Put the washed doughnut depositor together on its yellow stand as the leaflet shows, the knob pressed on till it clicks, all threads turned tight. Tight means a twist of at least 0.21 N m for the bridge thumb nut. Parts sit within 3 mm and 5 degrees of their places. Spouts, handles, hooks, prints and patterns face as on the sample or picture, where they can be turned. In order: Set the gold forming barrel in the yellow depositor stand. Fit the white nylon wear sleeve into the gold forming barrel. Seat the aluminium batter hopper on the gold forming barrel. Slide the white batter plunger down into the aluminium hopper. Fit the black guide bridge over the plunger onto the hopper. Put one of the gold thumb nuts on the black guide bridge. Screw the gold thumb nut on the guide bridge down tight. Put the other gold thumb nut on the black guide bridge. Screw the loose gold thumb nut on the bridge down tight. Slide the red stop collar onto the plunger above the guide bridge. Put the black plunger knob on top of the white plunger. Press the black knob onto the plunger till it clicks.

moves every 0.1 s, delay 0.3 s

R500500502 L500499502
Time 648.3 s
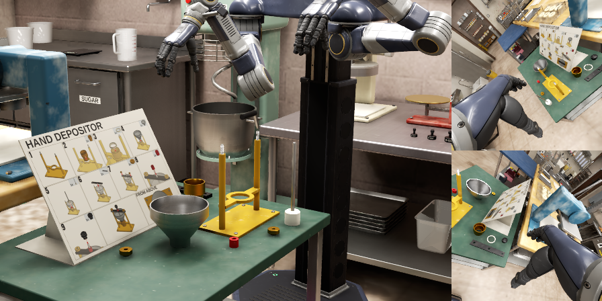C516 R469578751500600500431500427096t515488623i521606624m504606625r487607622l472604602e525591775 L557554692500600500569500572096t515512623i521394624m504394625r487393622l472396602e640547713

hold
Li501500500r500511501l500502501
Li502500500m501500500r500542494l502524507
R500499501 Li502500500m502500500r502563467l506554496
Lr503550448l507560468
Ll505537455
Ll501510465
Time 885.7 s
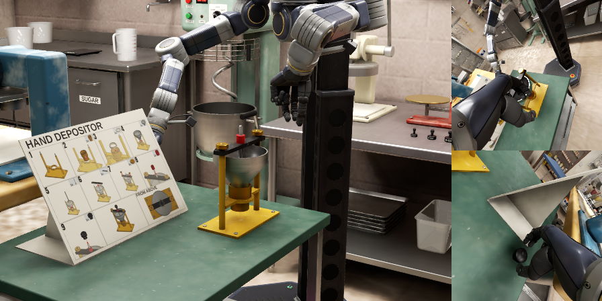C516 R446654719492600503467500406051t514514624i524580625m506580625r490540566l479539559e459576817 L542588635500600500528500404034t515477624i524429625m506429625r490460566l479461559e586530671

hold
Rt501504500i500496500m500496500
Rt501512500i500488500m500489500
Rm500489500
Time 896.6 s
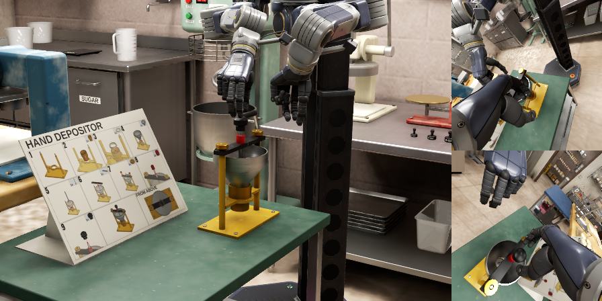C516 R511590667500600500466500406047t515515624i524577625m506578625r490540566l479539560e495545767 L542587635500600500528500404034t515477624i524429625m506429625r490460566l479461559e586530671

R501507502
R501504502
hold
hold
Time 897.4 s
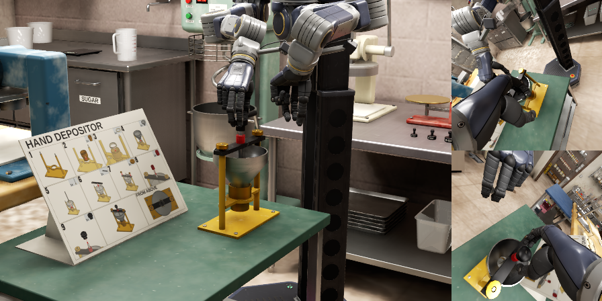C516 R511596666500600500466500406046t515516624i524577625m506577625r490540566l479539560e496548767 L542588635500600500528500404034t515477624i524429625m506429625r490460566l479461559e586530671

Rt500499500i500499500m500499500
Rt501507499i500494499m500494499r500500499
Rt500501500i500498500m500498500r499500500l500500501
Ri500499500m500499500
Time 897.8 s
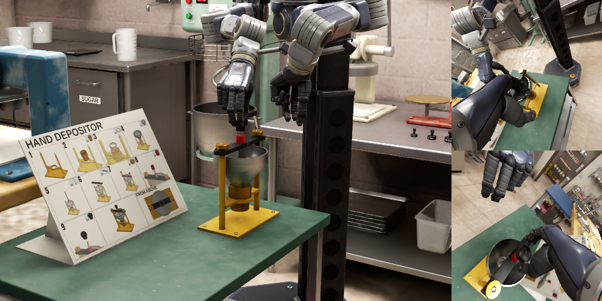C516 R511596666500600500466500406037t515520624i524573625m506573625r490540566l479539559e496548767 L542588635500600500528500404034t515477624i524429625m506429625r490460566l479461559e586530671

Rt500505500i499498500m500497500l500500499
Rt501513498i499494499m500494498r500500497l501500497
Rt501517496i499493498m499493497
R501497502i499493498m499493497r500500497l501501497
R501495502t501516496i499491498m500491497r500500497
R501492502l500500498
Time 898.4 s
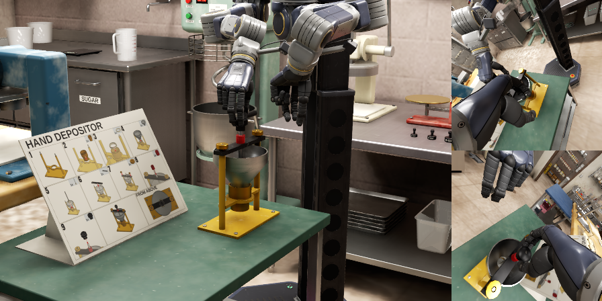C516 R511596666500600500466500406031t515523624i523569625m507569625r490540565l478540558e496548767 L542588635500600500528500404034t515477624i524429625m506429625r490460566l479461559e586530671

R501492502r500500497l500500498
Rl500500498
R501497502r500501497l500501498
hold
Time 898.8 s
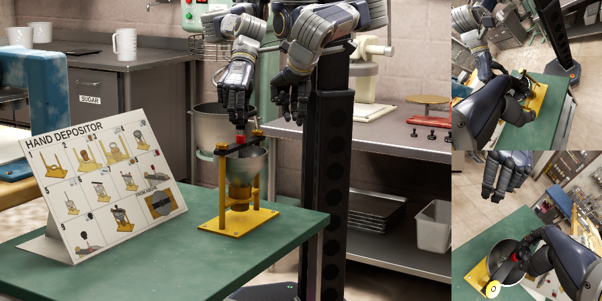C516 R511594666500600500466500406029t515524624i524568625m506569625r490540561l479540555e496547767 L542588635500600500528500404034t515477624i524429625m506429625r490460566l479461559e586530671

Rr500501498l500501498
hold
R500501502
R500503502r500501499
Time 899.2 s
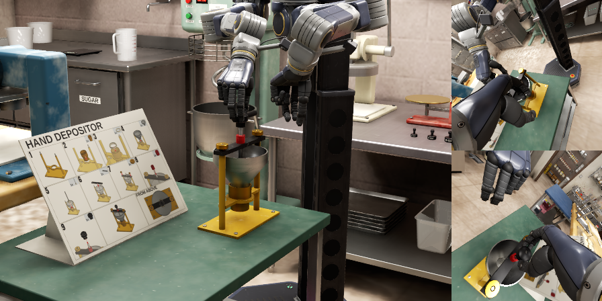C516 R511593666500600500466500406029t515524624i524568625m507569625r490541558l478541553e496546767 L542588635500600500528500404034t515477624i524429625m506429625r490460566l479461559e586530671

R501505502
R501505502
R501503502r500502499
hold
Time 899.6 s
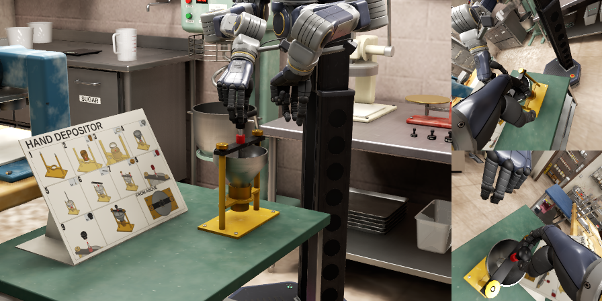C516 R511594666500600500466500406029t515524624i524568625m507569625r490541556l478542551e496547767 L542588635500600500528500404034t515477624i524429625m506429625r490460566l479461559e586530671

hold
R501500502t500509498i499495499m500495499r499500500
Rt500501500i500499500m500499500r500499500
Rt500499500i500501500m500501500
Rt500498500i500503500m500503500
Rt500497500i500504500m500504500
Rt500494500i500507500m500507500r500499502l500500501
Rr500497503l501498503
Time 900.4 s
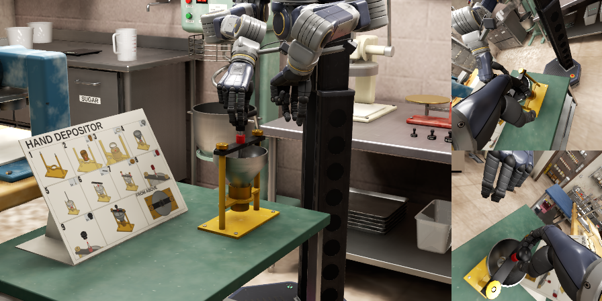C516 R511596666500600500466500406032t515522624i524569625m507570625r490542556l478542551e496548767 L542588635500600500528500404034t515477624i524429625m506429625r490460566l479461559e586530671

Rr500499506l501498505
Rr500499504l500499503
Rr500500503l500500502
R501496502r500500502l500500502
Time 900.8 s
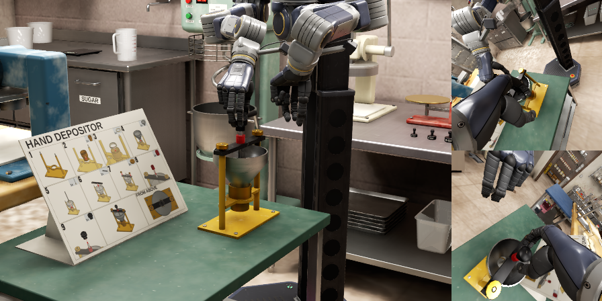C516 R511596666500600500466500406045t515517624i524576625m507577625r490540558l478540553e496548767 L542588635500600500528500404034t515477624i524429625m506429625r490460566l479461559e586530671

R501491502r500500502
R501486502r500500502
R500483502r500500502l500500502
R501481502r500500502e502488500
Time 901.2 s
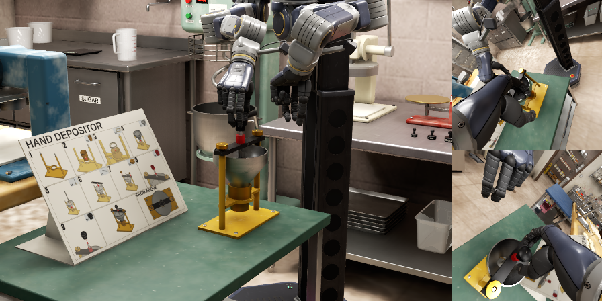C516 R511595666500600500466500406046t515516624i524577625m507577625r490540562l478540556e496548767 L542588635500600500528500404034t515477624i524429625m506429625r490460566l479461559e586530671

R501479503r500500502l501500501
R502476507l501499501
R505475514
R506478518
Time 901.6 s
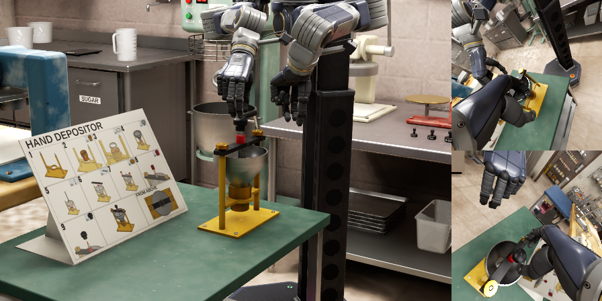C516 R511589666500600500466500406046t515516624i524577625m507577625r490540565l478540559e496544767 L542588635500600500528500404034t515477624i524429625m506429625r490460566l479461559e586530671

R506485517
R504492512
R503497506
hold
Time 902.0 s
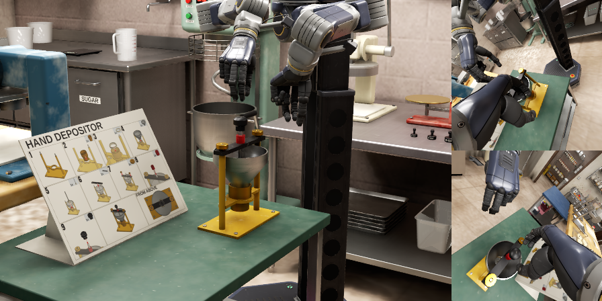C516 R513578672500600500466499406046t515516624i524577625m507577625r490540566l479539560e490539770 L542588635500600500528500404034t515477624i524429625m506429625r490460566l479461559e586530671

hold
hold
hold
R500499502
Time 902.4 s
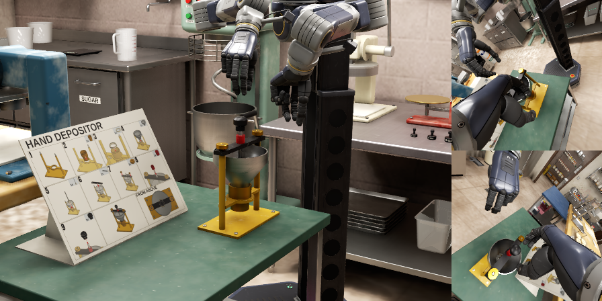C516 R513577673500600500466500406046t515516624i524577625m507577625r490540566l479539560e490539770 L542588635500600500528500404034t515477624i524429625m506429625r490460566l479461559e586530671

hold
hold
hold
hold
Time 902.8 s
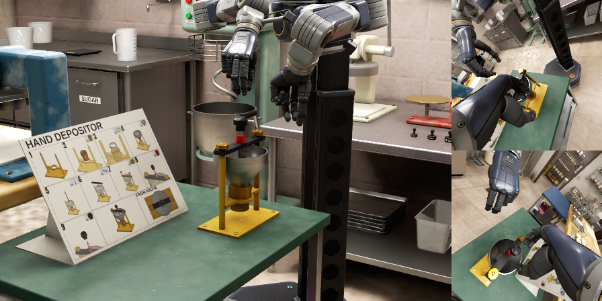C516 R513577673500600500466500406046t515516624i524577625m507577625r490540566l479539560e490539770 L542588635500600500528500404034t515477624i524429625m506429625r490460566l479461559e586530671

hold
hold
hold
hold
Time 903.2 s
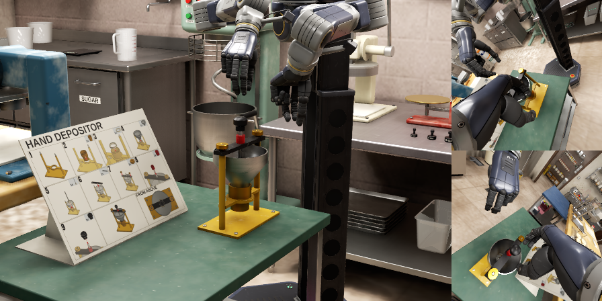C516 R513577673500600500466500406046t515516624i524577625m507577625r490540566l479539560e490539770 L542588635500600500528500404034t515477624i524429625m506429625r490460566l479461559e586530671

done
